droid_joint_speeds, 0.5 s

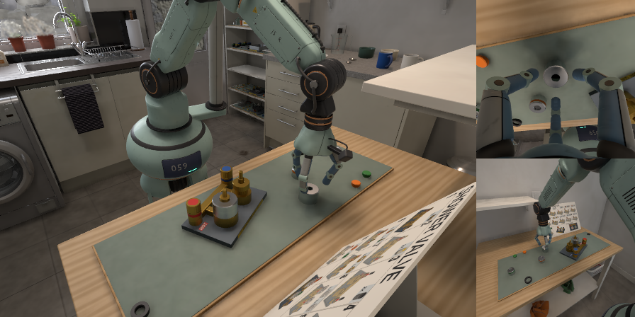R joints -23 31 91 -4 50 144, 486 208 69, 0 1 -100, -49 -87 -1, 62, tips 0 -39 147, 33 20 147, -34 20 147. Torso joints 261. Base. Camera 901 -203 469, -77 39 -51, 46 89 -2

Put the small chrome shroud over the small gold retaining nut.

[0.00, 0.09, 0.00, -0.02, -0.07, 0.02, 0.56, 0.000, 0.000, 0.000, 0.000, 0.000, 0.000, 0.000, 0.000, 0.000, 0.000, 0.000, 0.000, 0.000]
